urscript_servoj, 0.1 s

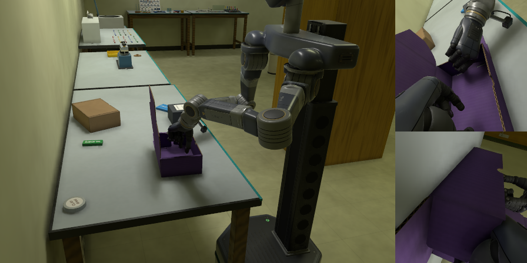R joints 93 26 -114 109 51 -29 -103, 500 -99 51, 91 0 -42, 1 100 0, 0, tips 18 36 107, 19 51 108, 7 45 63, -10 43 56, -22 42 51. L joints 45 80 -96 99 93 -51 -22, 456 67 87, -1 0 -100, -32 95 0, 17, tips 15 -24 124, 15 -69 125, 7 -43 74, -10 -40 66, -21 -39 59. Torso joints 541. Base. Camera 677 1198 677, -22 -89 -41, -97 23 2
servoj([1.6258, 0.4564, -1.9831, 1.8986, 0.8838, -0.5113, -1.7909]) # right
rq_move(255) # right
set_thumb([0.018, 0.036, 0.107]) # right
set_index([0.019, 0.051, 0.108]) # right
set_middle([0.007, 0.045, 0.063]) # right
set_ring([-0.010, 0.043, 0.056]) # right
set_little([-0.022, 0.042, 0.051]) # right
servoj([0.7888, 1.4042, -1.6738, 1.7231, 1.6213, -0.8854, -0.3817]) # left
rq_move(209) # left
set_thumb([0.015, -0.024, 0.124]) # left
set_index([0.015, -0.069, 0.125]) # left
set_middle([0.007, -0.043, 0.074]) # left
set_ring([-0.010, -0.040, 0.066]) # left
set_little([-0.021, -0.039, 0.059]) # left
set_torso([0.541])
set_base([0.000, 0.000, 0.0000])

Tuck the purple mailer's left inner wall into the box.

servoj([1.6048, 0.4849, -1.9844, 1.8993, 0.8844, -0.4818, -1.7741]) # right
rq_move(248) # right
set_thumb([0.018, 0.031, 0.107]) # right
set_index([0.018, 0.055, 0.108]) # right
set_middle([0.006, 0.045, 0.063]) # right
set_ring([-0.011, 0.043, 0.056]) # right
set_little([-0.021, 0.041, 0.052]) # right
servoj([0.7887, 1.3267, -1.7500, 1.6925, 1.5495, -0.8123, -0.4054]) # left
set_thumb([0.016, -0.024, 0.124]) # left
set_ring([-0.010, -0.041, 0.065]) # left
